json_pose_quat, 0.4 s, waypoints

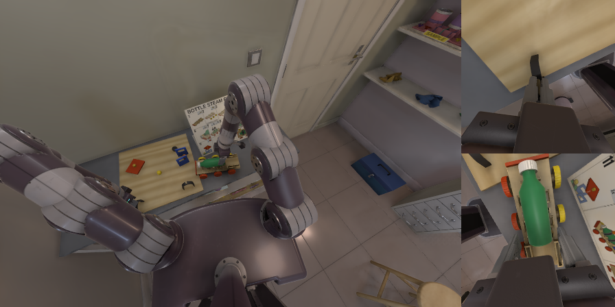R 428 -36 119, 1 23 -97, 100 -2 1, 64. L 272 407 93, -1 -1 -100, -49 -87 1, 7. Base. Camera 10 -11 838, 51 -10 -85, -19 -98 0
{"right": {"position": [0.428, -0.036, 0.119], "rotation": [0.077, -0.709, -0.696, -0.085], "gripper": 0.064}, "left": {"position": [0.272, 0.407, 0.093], "rotation": [0.005, 0.968, -0.251, -0.002], "gripper": 0.007}, "base": [0.000, 0.000, 0.000]}

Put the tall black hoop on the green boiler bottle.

{"right": {"position": [0.427, -0.084, 0.155], "rotation": [0.110, -0.702, -0.696, -0.105], "gripper": 0.094}, "left": {"position": [0.274, 0.404, 0.122], "gripper": 0.005}}
